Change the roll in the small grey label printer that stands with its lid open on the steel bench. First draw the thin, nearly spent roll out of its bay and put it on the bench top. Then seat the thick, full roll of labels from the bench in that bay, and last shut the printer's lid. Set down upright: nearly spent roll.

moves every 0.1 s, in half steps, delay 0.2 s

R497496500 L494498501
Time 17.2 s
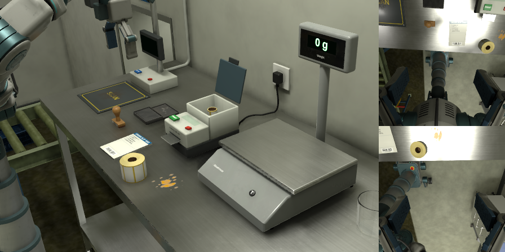C528 R453590517500600500556500417096e406561458 L426580616500600500555500417096e348545630

hold
R499500494503502500500
R506502485506506499500
R513508475509508501500
R520512468513512502500e504534473
R526520460518516503500e503544468
R529530455519516504500e506556463
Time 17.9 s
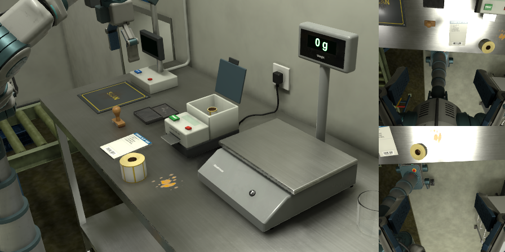C528 R455591515500600503553502416096e407564455 L425580617499600500555501417096e348545630

R535542454521518505500e512570462
R540552457523518506500e517578465
R542566464523518509500e521590470 L497498500
R543578477525516510500e527596479
R546590493525514513500e537606492
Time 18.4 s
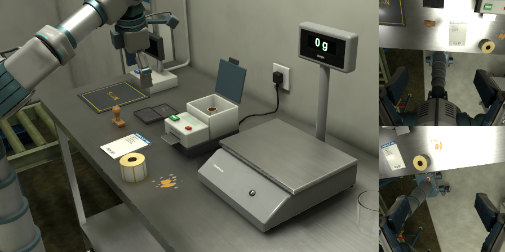C528 R465601502497597524538523411096e409582445 L425580616499600500555501417096e348545630

R546598515522510513500e543606505
R545606541521506515500e550608523
R545610568519504515500e560610540
R544608591514502515500e566596559
R540600614508496513500e569576575
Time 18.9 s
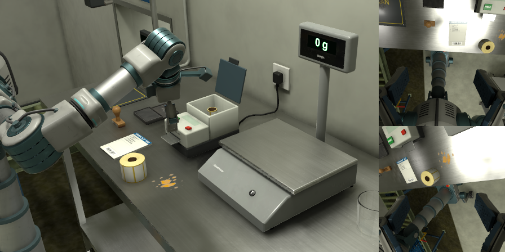C528 R479627502489588547524548416096e419610444 L426581616499600500555501417096e348545630

R533586631503492509500e571562591
R526570645499490504500e569540600
R517558654494488498500e565526609
R510542653489484492500e559508614
R505526647486484488500e554486615
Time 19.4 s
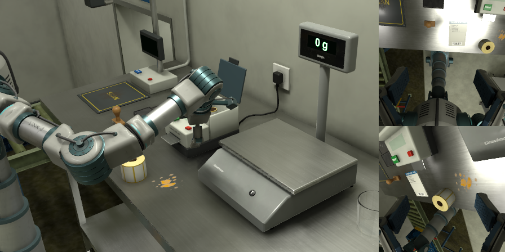C528 R491654533476582552521557420096e437629465 L426580616499600501555501417096e348545630

R504512634483486483500e543472610
R505500616480486479500e533458603
R509490599479488473500e524450595
R513482582479490471500e515446586
R515476569481492472500e508444579
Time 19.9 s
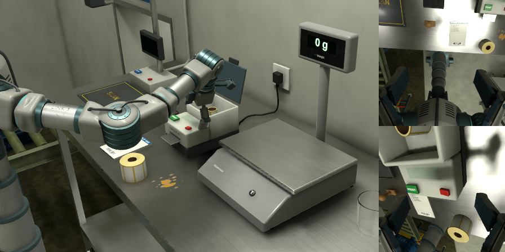C528 R494662571478591536538542417096e450625495 L426580617499600500555501417096e348545630

R517470556483494471500e504450571
R520466545483496471500e499452560
R516464536487496474500e497456554
R515468528489498478500e493464541
R512468521491498481500e494468537
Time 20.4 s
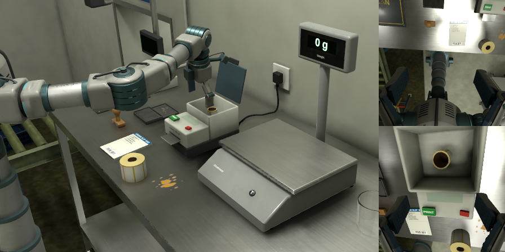C528 R499656589500598518551515416096e453610515 L426580616500600500555501417096e348544630

R508476513493498485500e495476528
R504484505497500491500
R499490502498500496500
R497494500
hold
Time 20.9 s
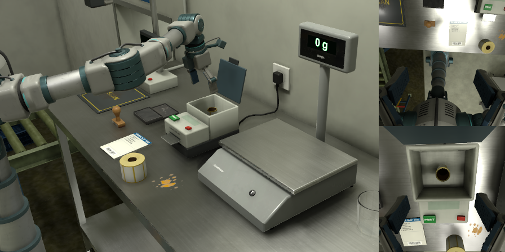C528 R503650594514599510554501416096e451602522 L426580616499600500555501417096e348545630

hold
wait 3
R493494500
hold
R494494501
hold
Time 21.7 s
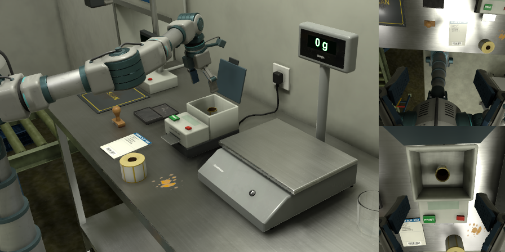C528 R503650594514599509554500416096e451602522 L426580616499600500555501417096e348545630

hold
R502510504500500500466
R508528506
R515548510
R518558513501502498500
R515558510
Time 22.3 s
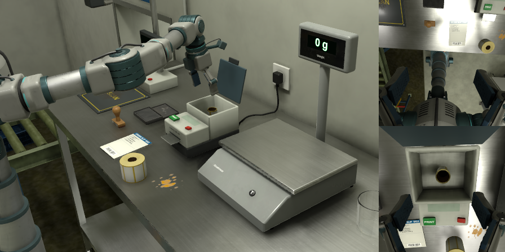C528 R504653595514599509554500416082e451604524 L426580616500600500555501417096e348545630

R508550506
R503548502
R497546500
R496538499
R497526500
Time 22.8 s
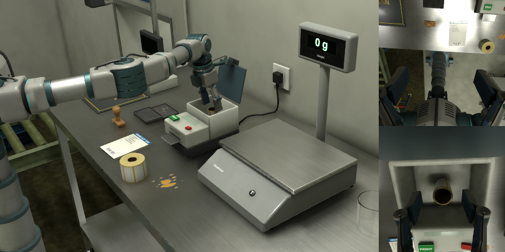C528 R508668597514598510553500415062e451612529 L426580616499600500555501417096e348545630

R497514500
hold
R496496499
R496494499500500500461
hold
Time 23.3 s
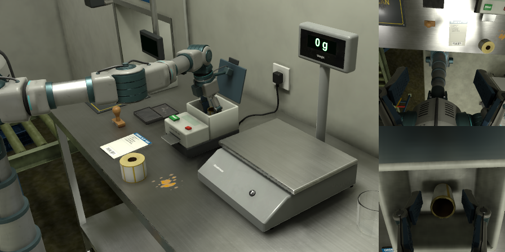C528 R508675597515598510553500415062e451615529 L426580616499600500555501417096e348545630

hold
hold
hold
hold
hold
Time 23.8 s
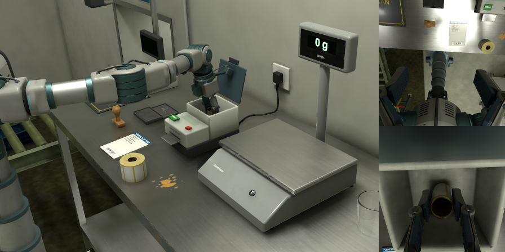C528 R508675597515598510553500415031e451615529 L426580616499600500555501417096e348545630

R496496499500500500492
hold
hold
hold
hold
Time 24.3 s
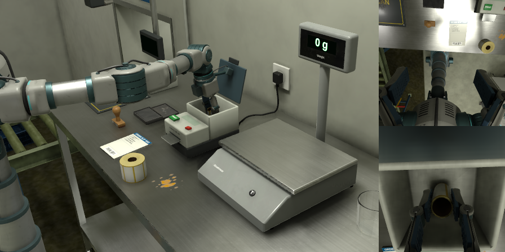C528 R508675597514598510553500415029e451615529 L426580616499600500555501417096e348545630

R497476500
R497454500
R496426499
R494406498
R493394495
R490400486
